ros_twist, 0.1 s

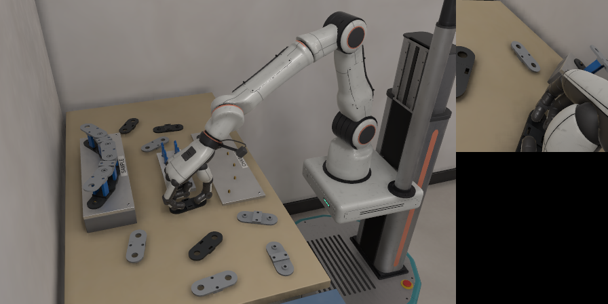R 662 157 9, 0 0 -100, 98 20 0, 15, tips 24 41 154, 25 92 156, 9 61 105, -14 57 94, -30 56 84. Base. Camera 809 1116 828, -22 -81 -55, -96 27 0

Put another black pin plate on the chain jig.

twist: {linear: {x: -0.003, y: 0.001, z: -0.020}, angular: {x: 0.00, y: 0.00, z: 0.00}}
gripper: {position: 0.014}
thumb: {thumb_x: 0.000, thumb_y: 0.000, thumb_z: 0.000}
index: {index_x: 0.000, index_y: 0.000, index_z: 0.000}
middle: {middle_x: 0.000, middle_y: 0.000, middle_z: 0.000}
ring: {ring_x: 0.000, ring_y: 0.000, ring_z: 0.000}
little: {little_x: 0.000, little_y: 0.000, little_z: 0.000}
cmd_vel: {linear: {x: 0.000, y: 0.000}, angular: {z: 0.00}}
